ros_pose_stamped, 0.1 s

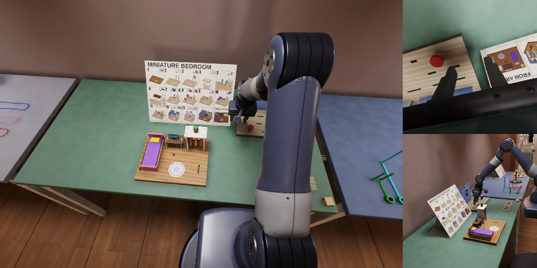R 584 43 104, 21 1 -98, -1 100 1, 50. Base. Head 5 55. Camera 13 160 787, 57 5 -82, 10 -100 0
pose: {position: {x: 0.5844, y: 0.0430, z: 0.1038}, orientation: {x: -0.002, y: 0.994, z: 0.005, w: 0.106}}
gripper: {position: 0.0499}
base: {forward: 0.0000, left: 0.0000, turn_left: 0.000}
head: {pan: 0.095, tilt: 0.964}

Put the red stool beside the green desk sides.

pose: {position: {x: 0.5784, y: -0.0034, z: 0.0910}, orientation: {x: 0.002, y: 0.993, z: 0.001, w: 0.119}}
gripper: {position: 0.0494}
base: {forward: 0.0001, left: 0.0000, turn_left: 0.000}
